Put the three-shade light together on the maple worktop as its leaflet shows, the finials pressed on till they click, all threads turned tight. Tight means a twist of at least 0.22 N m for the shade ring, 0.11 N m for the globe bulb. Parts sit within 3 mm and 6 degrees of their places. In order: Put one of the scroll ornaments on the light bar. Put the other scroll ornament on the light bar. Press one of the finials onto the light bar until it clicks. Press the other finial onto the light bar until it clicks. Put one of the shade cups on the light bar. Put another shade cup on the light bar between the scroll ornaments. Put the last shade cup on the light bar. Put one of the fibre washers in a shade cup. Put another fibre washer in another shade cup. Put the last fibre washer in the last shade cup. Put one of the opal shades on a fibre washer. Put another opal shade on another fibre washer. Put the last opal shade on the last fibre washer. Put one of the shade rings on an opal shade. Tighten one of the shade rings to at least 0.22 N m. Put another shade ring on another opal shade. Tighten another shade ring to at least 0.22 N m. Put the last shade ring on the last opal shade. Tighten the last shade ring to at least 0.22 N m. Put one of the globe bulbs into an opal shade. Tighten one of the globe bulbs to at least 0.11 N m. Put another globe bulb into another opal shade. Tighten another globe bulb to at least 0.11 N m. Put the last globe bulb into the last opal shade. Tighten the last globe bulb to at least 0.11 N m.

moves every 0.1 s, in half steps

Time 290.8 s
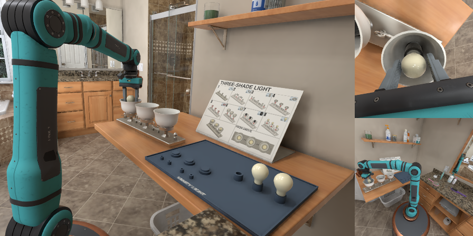C515 R438558536500600500400500507053

R500496498502362500500
R498496498500362500500
R499498497500364500500
R499498497500364500500
R500498497500362500500
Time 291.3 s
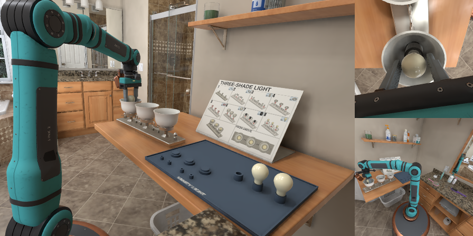C515 R438558536500600500443500418053

R499498498500370500500
R497498499500410500500
R498496498500460500494
R498496496500504500500
R498498496500534500494
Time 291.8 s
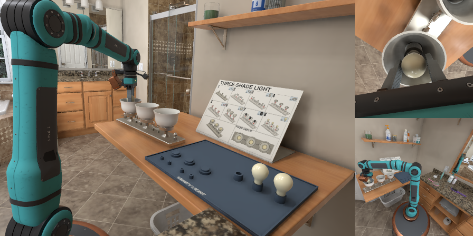C515 R438558536500600500498500400047

R500498498500572500500
R500498498500604500494
R500498498500626500500
R499498496500634500494
R498498497500634500500
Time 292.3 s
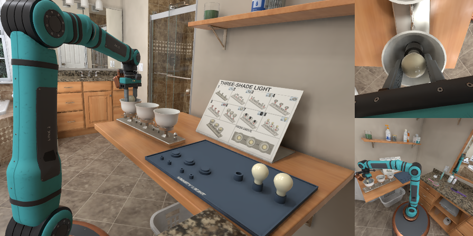C515 R438558536500600500431500428044

R499498496500634500500
R499498497500634500500
R499498497500634500500
R498498498500634500500
R498498496500634500500
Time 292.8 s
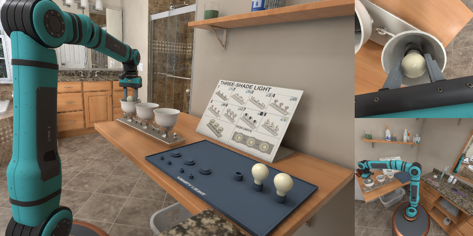C515 R438558536500600500402500520044

R497498496500636500500
R498498496500636500500
R498498497500634500500
R497498497500634500500
R499498497500634500500
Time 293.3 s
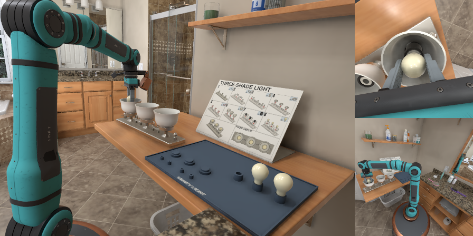C515 R438558536500600500466500594044

R499498497500634500500
R498498498500634500500
R498498498500634500500
R498498499500634500500
R498498496500628500500
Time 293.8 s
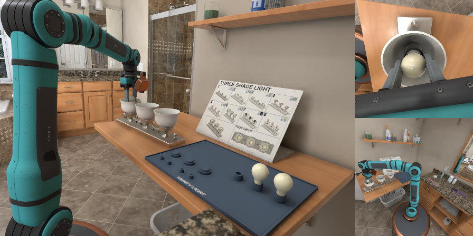C515 R438558536500600500562500579044

R499498498500590500500
R500498497500548500504
hold
R498498496500506500504
hold
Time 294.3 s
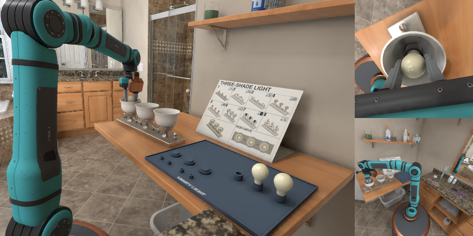C515 R438558536500600500587500549042

hold
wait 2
R497498496500540500500
R497498496500572500500
R497498496500570500500
R499498497500542500504
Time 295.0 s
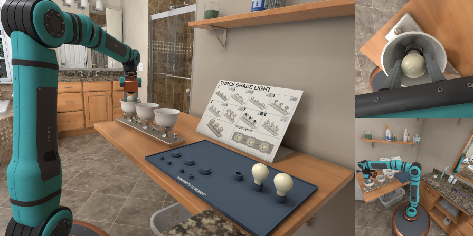C515 R438558536500600500598500520044

R498498498
hold
hold
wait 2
R499498496500502500512
hold
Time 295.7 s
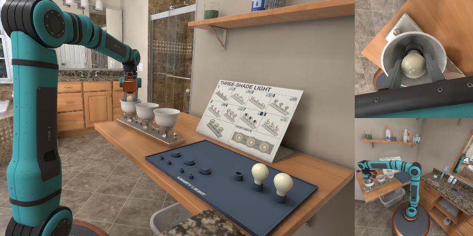C515 R438558536500600500599500516053

hold
hold
R498486498
R498466498
R498442498
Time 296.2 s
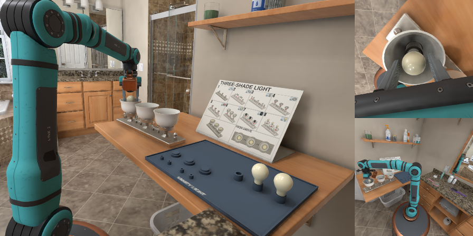C515 R438555536500600500599500516055

R501420496
R508420487500494500500
R518432475500488500500
R534456455500480500500
R549478436500470500500
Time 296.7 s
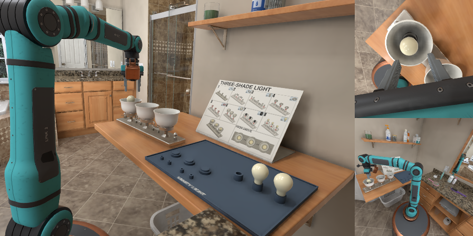C515 R442542531500600500597500524055

R563494420500462500500
R571500407500458500500
R575504403500454500500
R576504399501454498500
R578506400501452498500
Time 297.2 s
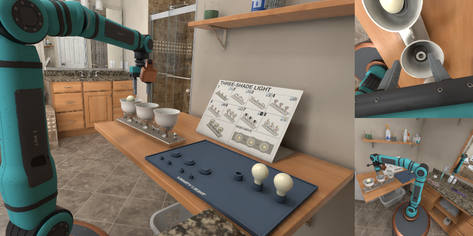C515 R458543512499600500584500554055

R578506400499454497500
R579508399499454497500
R579506399498454499500
R578506401499452499500
R578506399499452499500
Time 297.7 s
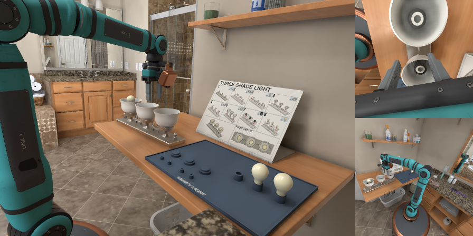C515 R475545490499600500560500580055

R579508400500452497500
R578506399500454497500
R580506399499454498500
R579506400499454498500
R580508401499452498500
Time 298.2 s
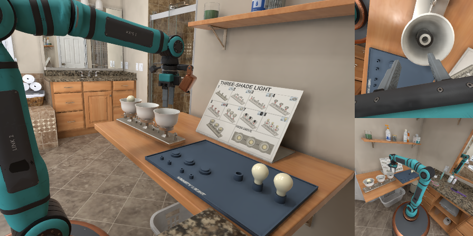C515 R493546469499600501529500596055

R578508400499452498500
R579508399499452498500
R579510400498454498500
R580510401498454498500
R580512401498454498500
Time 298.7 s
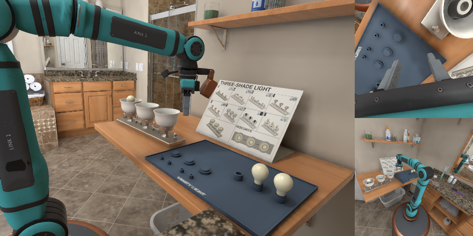C515 R510549448499600501494499600055

R579510400500452498500
R578510399500452498500
R580510400498452498500
R581512401499452498500
R579512400499454497500
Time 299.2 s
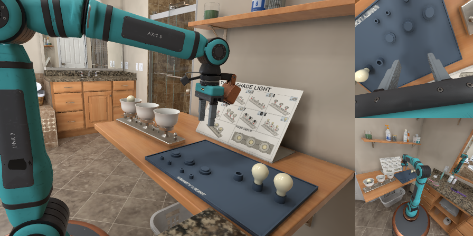C515 R527551427500600501459499591055

R578512400498454499500
R578510401498454499500
R581510401498452499500
R581510400498452499500
R580510400498452499500
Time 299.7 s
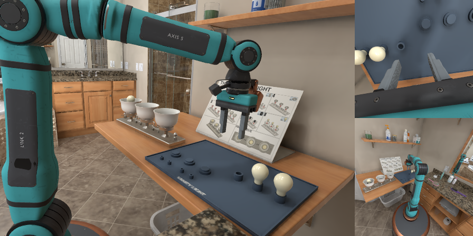C515 R544554405499600501429499571055

R578512401499454499500
R578512402499454499500
R578510403499454498500
R577510404499454498500
R569512412499458498500
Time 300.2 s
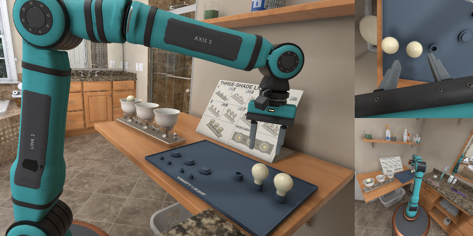C515 R562557384500600501409500542055

R558514424499464498500
R545516442497472499500
R532516460498480501500
R518512477498488501500
R507506490
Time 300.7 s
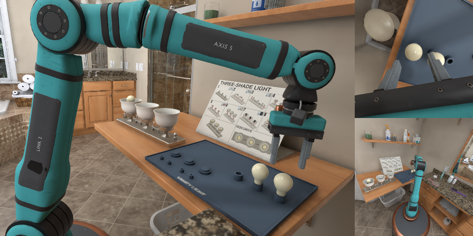C515 R570561373499600500403499526055

hold
hold
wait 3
R497498505
hold
hold
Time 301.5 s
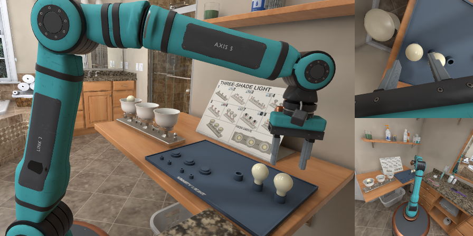C515 R570561374500600500403500525055

R497496503
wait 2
R496514501
R499532502
R499550502
R499556502
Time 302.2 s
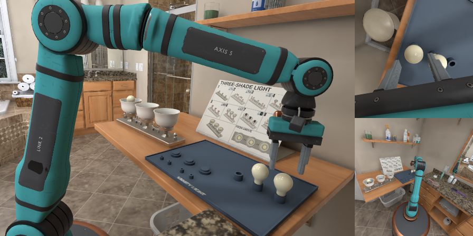C515 R570565374500600500403500525055

R498552501
R496544501
R498532501
R496520501
R498510501
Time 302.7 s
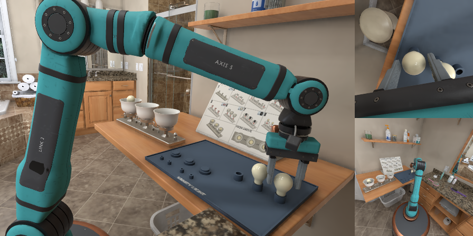C515 R570575374500600500403500525055

hold
hold
R499498502500500500460
R499498502500500500460
R499498502500500500460
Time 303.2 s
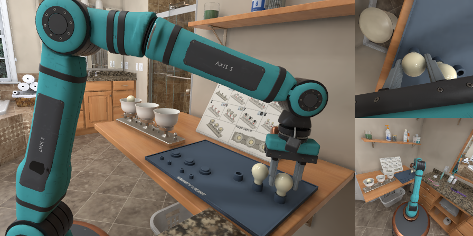C515 R570576374500600500403500525043

R498496501500500500490
R496496501499500498490
R496496501499500498490
hold
hold
hold
R498498501
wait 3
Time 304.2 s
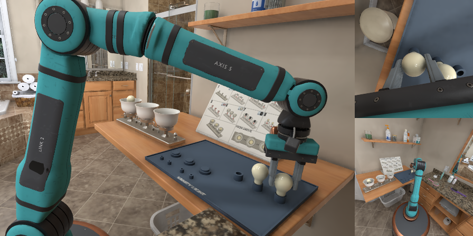C515 R570576374500600500403500525043

R499476502
R497454503500498500500
R490420511500496500500
R482400519500492500500
R471386534500486500500
